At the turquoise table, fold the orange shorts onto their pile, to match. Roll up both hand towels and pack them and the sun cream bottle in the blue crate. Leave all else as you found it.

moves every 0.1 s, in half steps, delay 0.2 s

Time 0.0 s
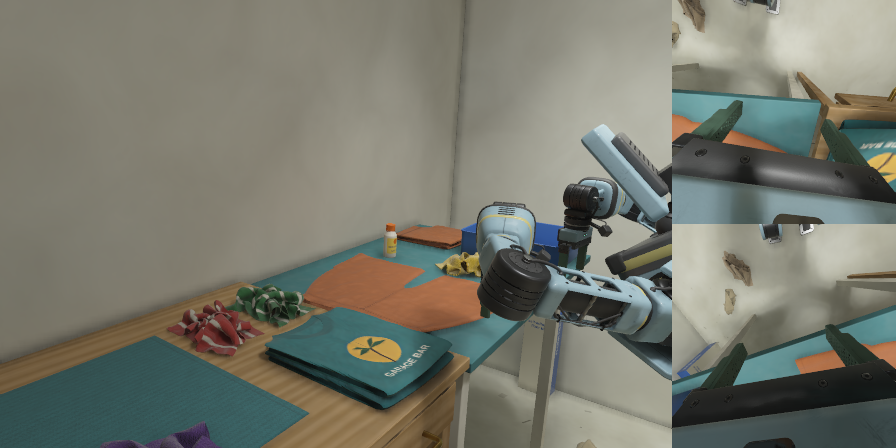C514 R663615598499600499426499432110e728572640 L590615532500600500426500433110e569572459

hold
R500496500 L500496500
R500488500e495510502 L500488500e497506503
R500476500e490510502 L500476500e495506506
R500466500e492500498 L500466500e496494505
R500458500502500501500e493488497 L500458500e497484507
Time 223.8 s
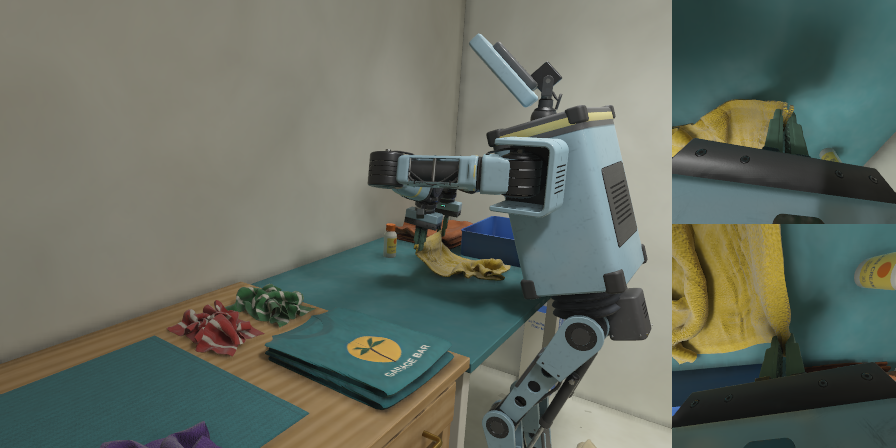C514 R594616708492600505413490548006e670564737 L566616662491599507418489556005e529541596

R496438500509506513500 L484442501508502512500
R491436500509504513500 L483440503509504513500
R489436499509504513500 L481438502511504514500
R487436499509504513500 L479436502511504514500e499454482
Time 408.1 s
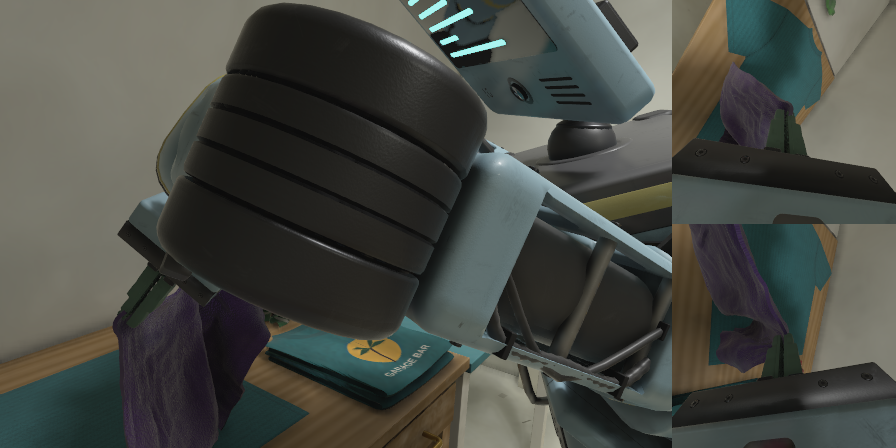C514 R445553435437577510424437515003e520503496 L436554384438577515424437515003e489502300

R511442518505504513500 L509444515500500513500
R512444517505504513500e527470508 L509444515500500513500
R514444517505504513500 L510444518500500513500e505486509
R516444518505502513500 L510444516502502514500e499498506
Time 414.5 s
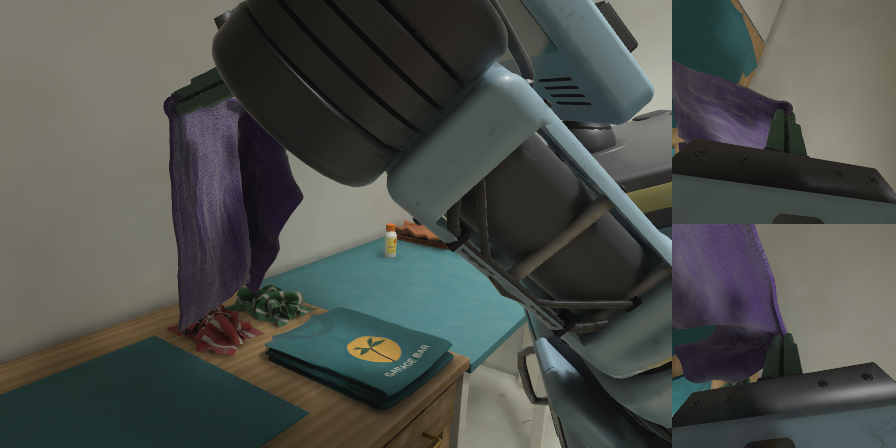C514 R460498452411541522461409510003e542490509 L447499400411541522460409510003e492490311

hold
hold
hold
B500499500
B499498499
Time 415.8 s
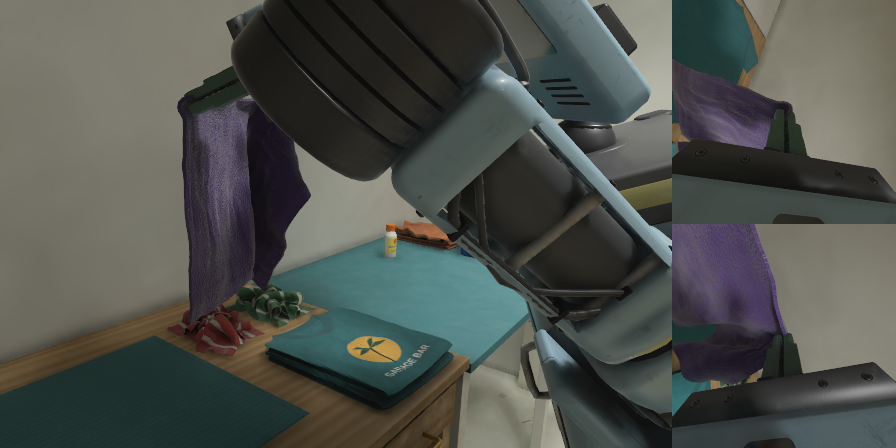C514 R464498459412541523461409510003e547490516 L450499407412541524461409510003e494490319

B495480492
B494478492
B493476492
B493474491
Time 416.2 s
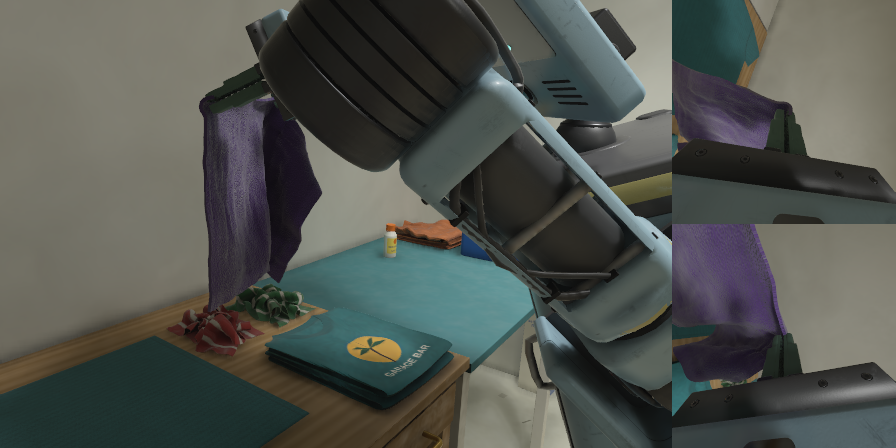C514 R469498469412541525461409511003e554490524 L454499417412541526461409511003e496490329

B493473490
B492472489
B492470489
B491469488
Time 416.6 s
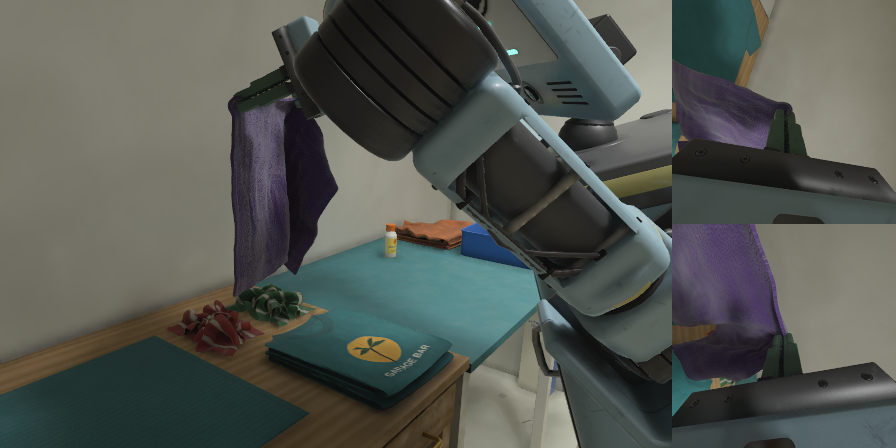C514 R476498481413541527461409512003e561490533 L460499429413541528461409512003e499490338

B491467488
B491466487
B490465487
B490464486
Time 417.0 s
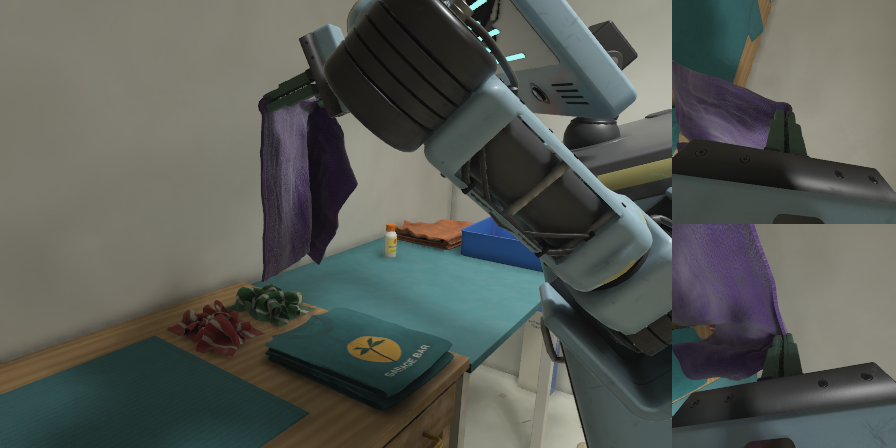C514 R486498496414541530462409514003e573490545 L468499445414541531462409513003e504490353

B490463486
B490462486
B489461486
B489460485
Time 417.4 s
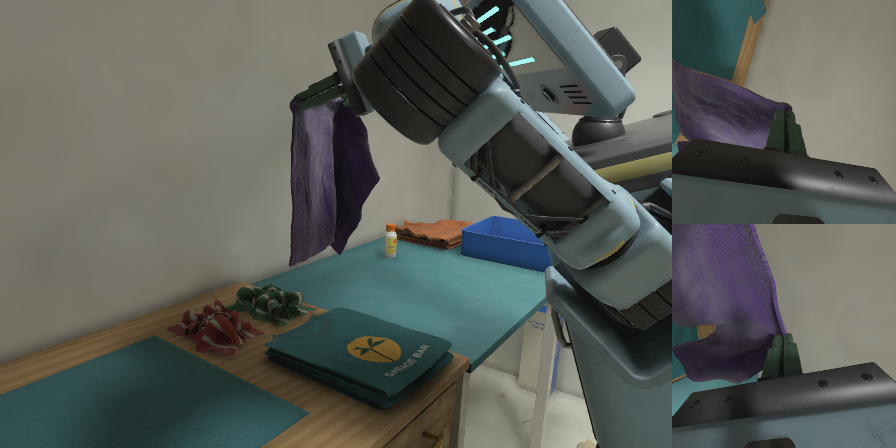C514 R500498516415541534462409515003e591490563 L480499466415541535462409515003e512490374

B489460485
B489460485
B488460485
B488459485
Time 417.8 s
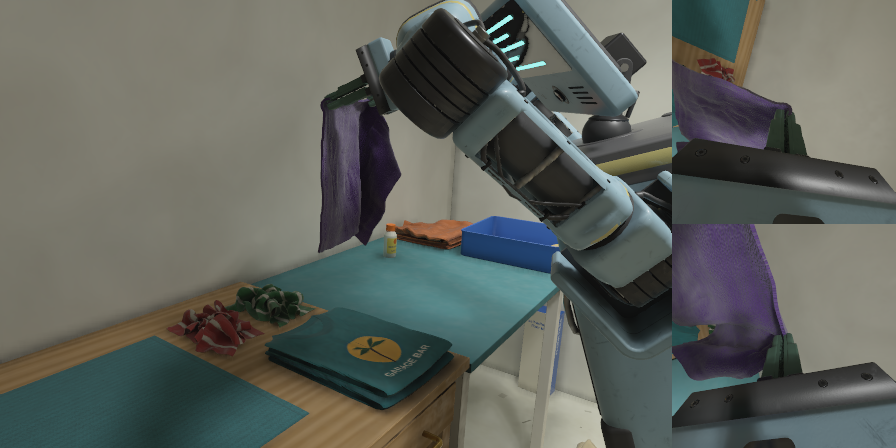C514 R513498533417541538463409517003e603490574 L490499484417541538463409517003e518490388

B489459485
B489459485
B489459485
B488459485
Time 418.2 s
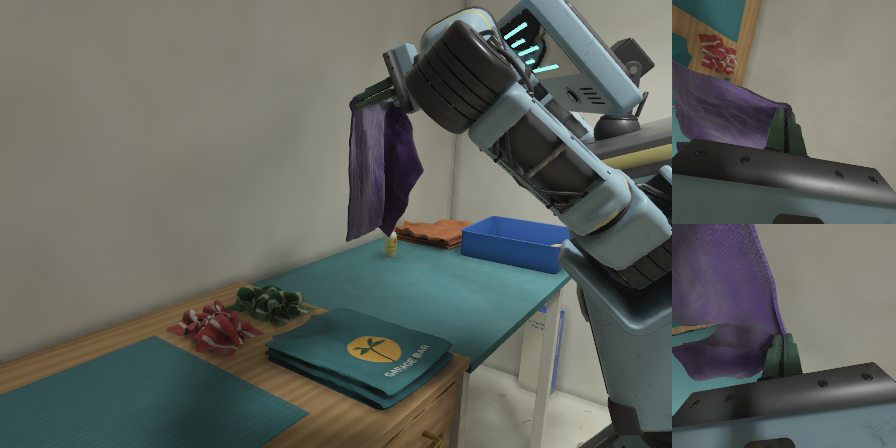C514 R528498551418541541464409518003e620490589 L504499503419541542464409518003e527490407

B488460485
B489460485
B489461485
B489461485
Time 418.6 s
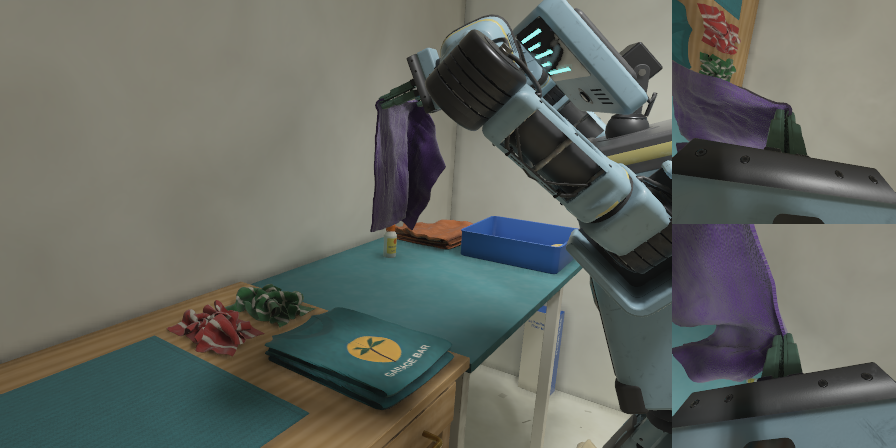C514 R544498569420541545465409520003e638490602 L518499522421541545464409520003e537490425

B490462486
B490463486
B490464486
B490465487
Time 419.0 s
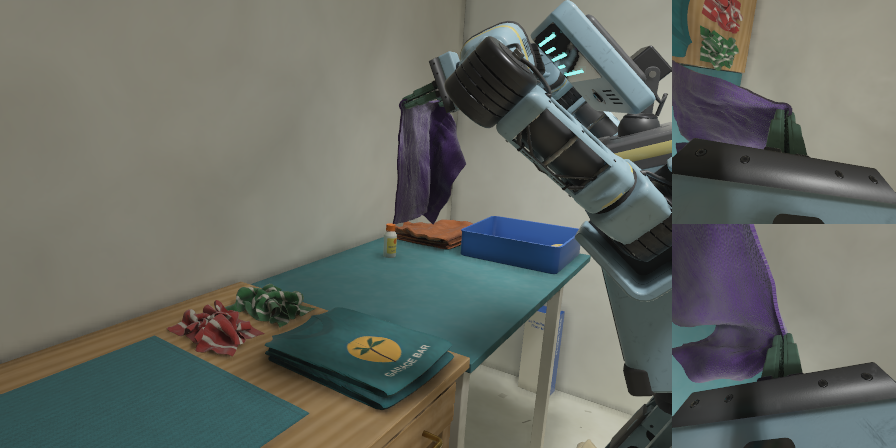C514 R561498586422541548466409522003e656490615 L532499540423541549465409521003e547490442

B491466488
B491467488
B491468488
B492470489
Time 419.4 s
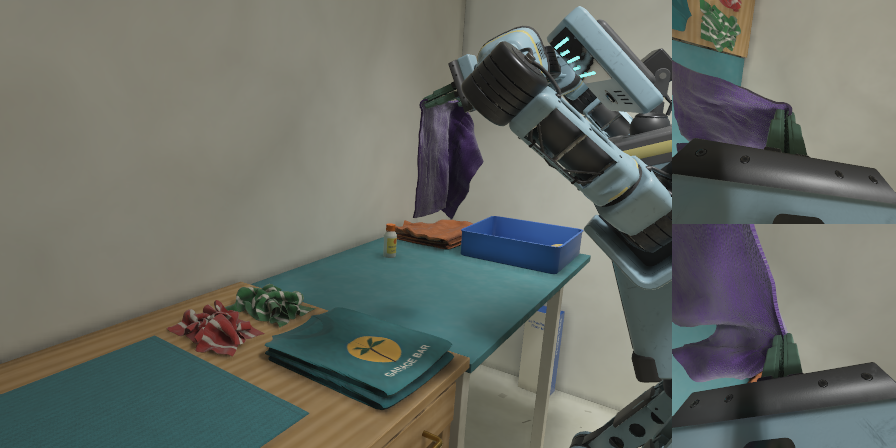C514 R576498600424541551467409523003e673490625 L546499555425541552466409523003e557490457

B492472489
B493473490
B493474491
B494476491
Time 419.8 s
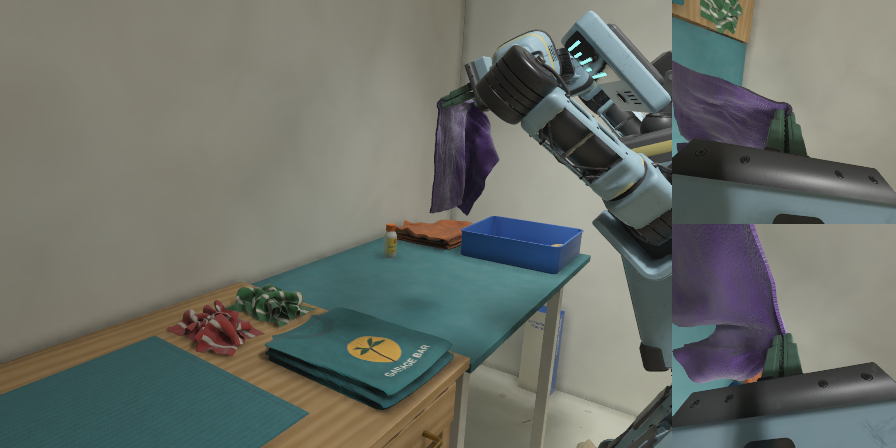C514 R592498613426541554467409524003e690490635 L560499570427541555467409524003e568490472

B494478492
B494480492
B495482493
B496484494
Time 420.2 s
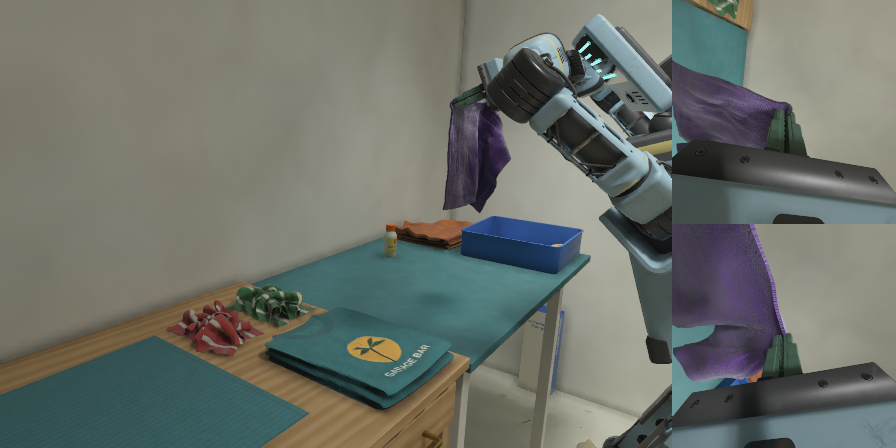C514 R601498621428541556468409525003e699490640 L568499578428541556468409525003e573490479

B496486495
B496488495
B497489496
B498491497
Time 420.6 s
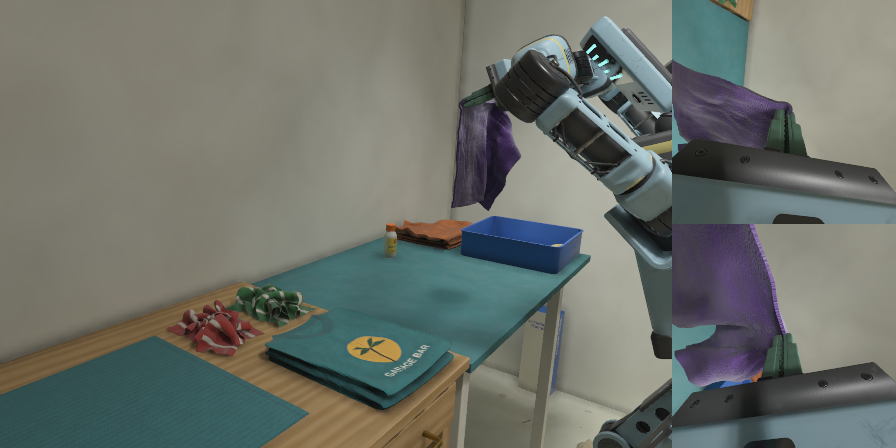C514 R610498628429541557469409526003e709490645 L576499586429541558468409525003e579490487

B499494498
B499496499
hold
hold
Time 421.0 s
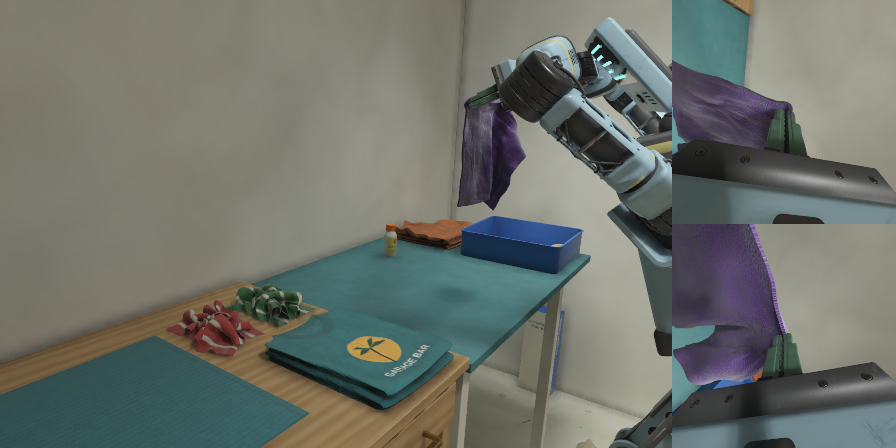C514 R614498630429541558469409526003e712490646 L579499589430541558469409526003e581490489

hold
hold
hold
hold
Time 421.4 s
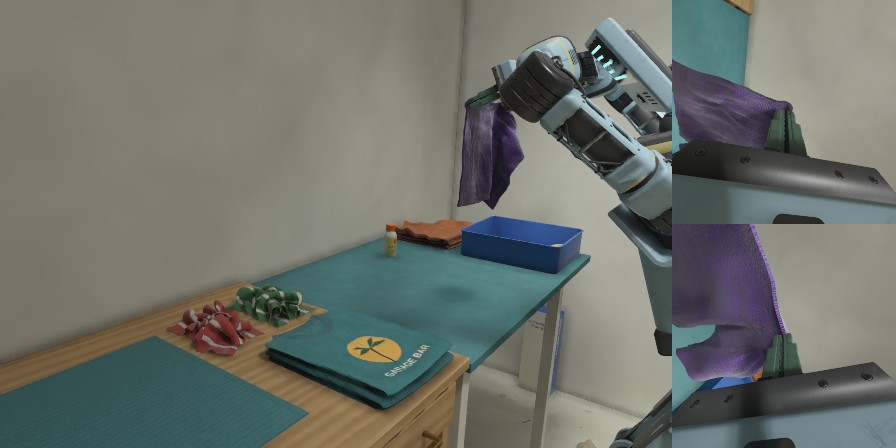C514 R614498630429541558469409526003e712490646 L580499588430541558468409526003e582490489

hold
hold
hold
hold
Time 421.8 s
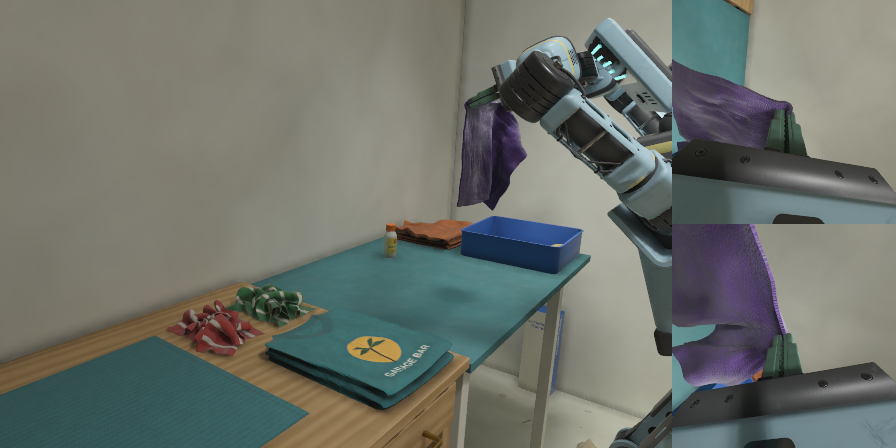C514 R614498630429541558469409526003e712490646 L580499589430541558468409526003e582490489

hold
hold
hold
hold
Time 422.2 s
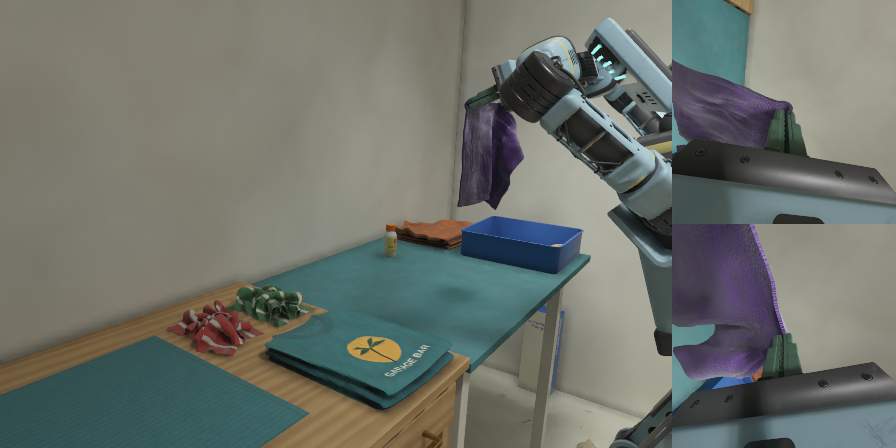C514 R614498630429541558469409526003e712490646 L579499589430541558468409526003e582490489

hold
hold
hold
hold
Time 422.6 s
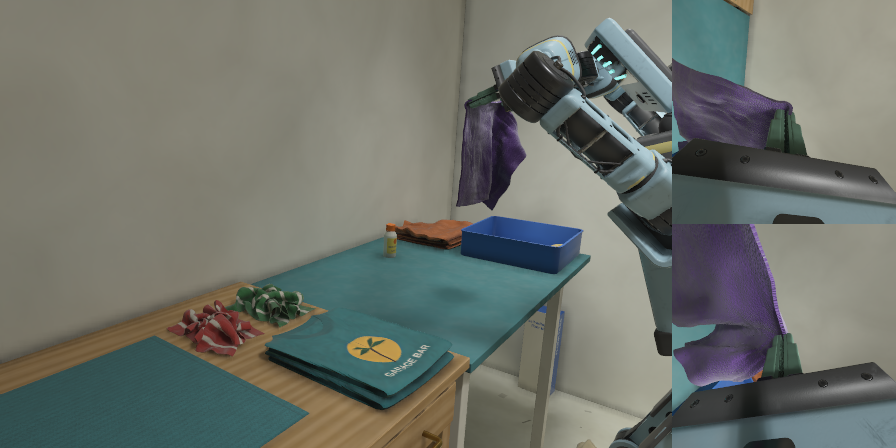C514 R614498630429541558469409526003e712490647 L579499589430541558468409526003e582490489

hold
hold
hold
hold
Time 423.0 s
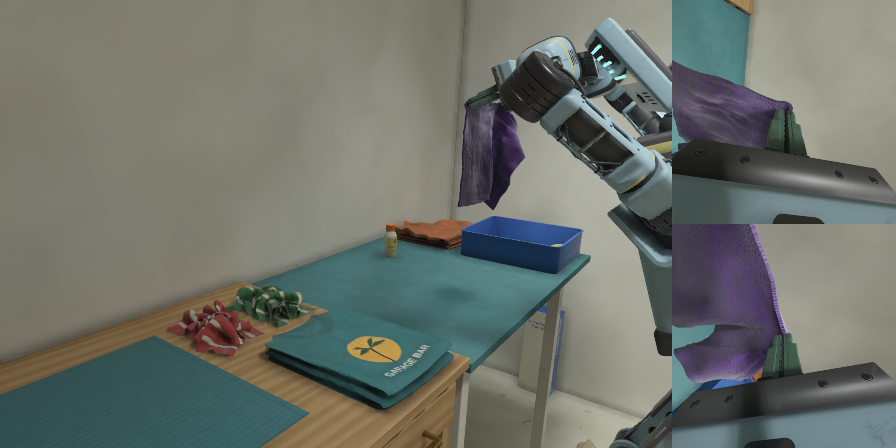C514 R614498630429541558469409526003e712490647 L579499589430541558468409526003e582490489

hold
hold
hold
hold
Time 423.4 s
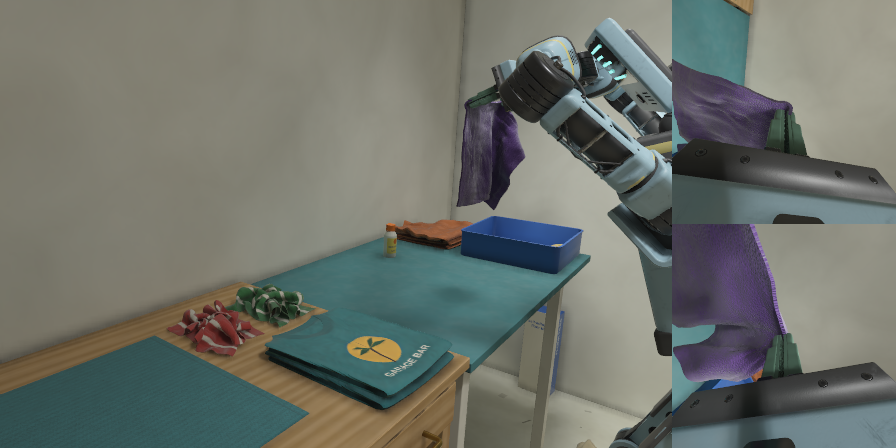C514 R614498630429541558469409526003e712490647 L579499589430541558468409526003e582490489

hold
hold
hold
hold
hold
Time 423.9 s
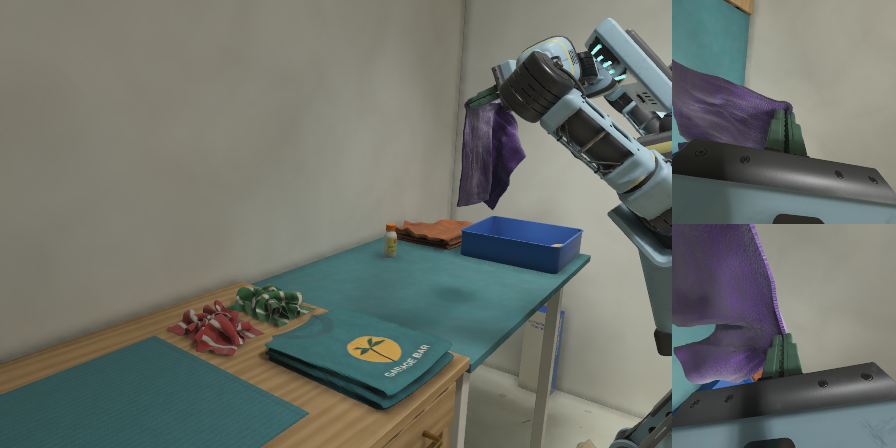C514 R614498630429541558469409526003e712490647 L579499589430541558468409526003e582490489

hold
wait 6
B501500500
B508500500
B520501500
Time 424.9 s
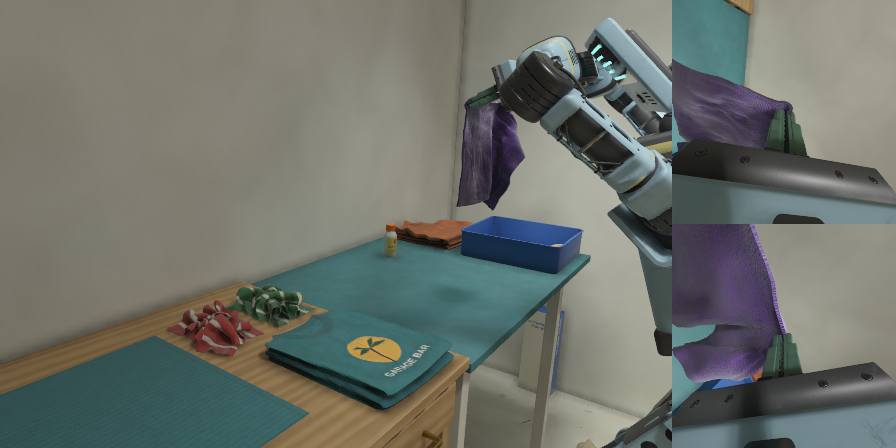C514 R614498630429541558469409526003e712490647 L579499589430541558468409526003e582490489

B534501500
B547501500
B556501500
B561501500
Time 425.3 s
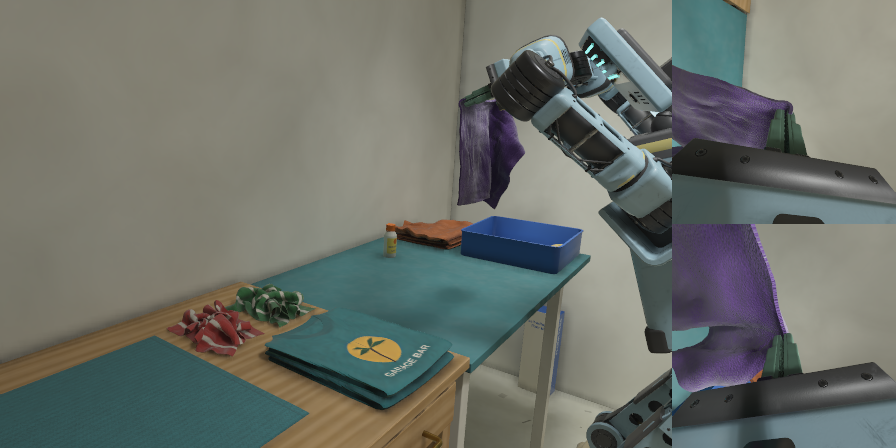C514 R609498634429540558469408526003e706490651 L575499592429540558469408525003e576490494

B561501499
B558501499
B551501500
B541501500
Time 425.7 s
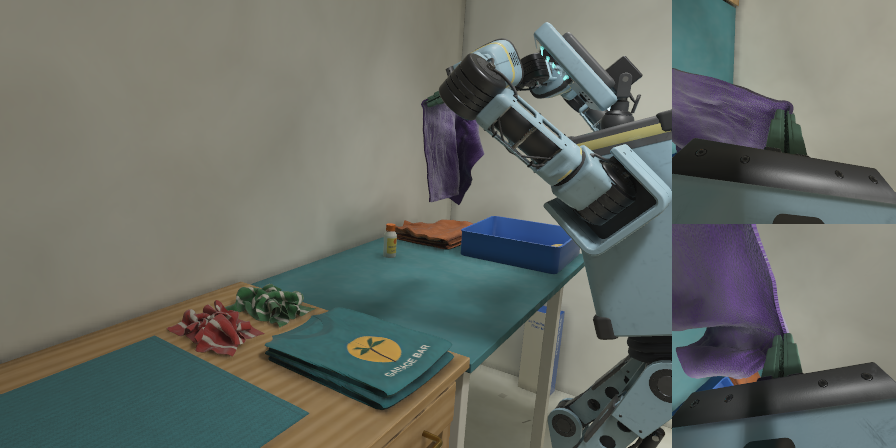C514 R585499653430541558469409526003e681490671 L551499611430541558468409526003e551490514

B528501500
B513500500
hold
hold
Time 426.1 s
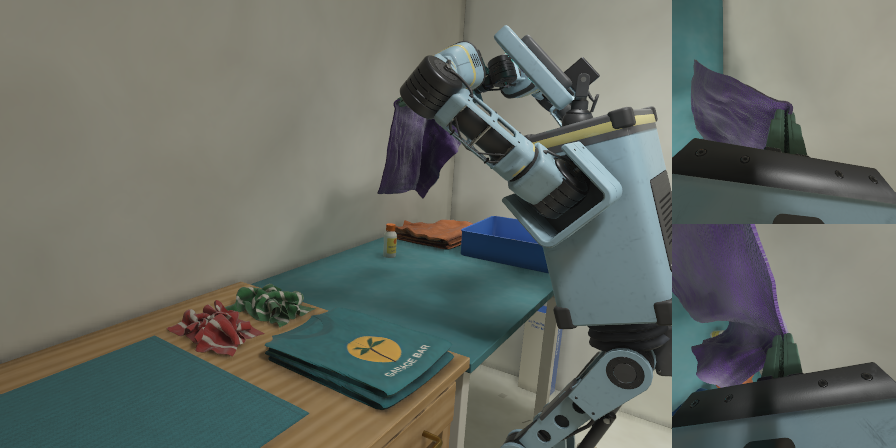C514 R572499663430541558468409526003e672490678 L538500622430541558468409526003e541490521

hold
hold
hold
hold
